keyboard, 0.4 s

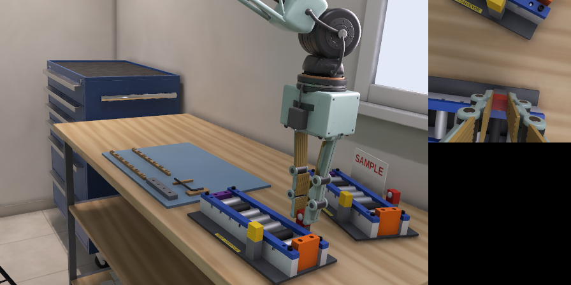R 201 347 774, 0 100 -1, 55 0 -84, 23. Base. Camera 429, 2 27 96, 100 -6 0

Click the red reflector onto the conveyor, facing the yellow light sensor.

> r3 s1 x11
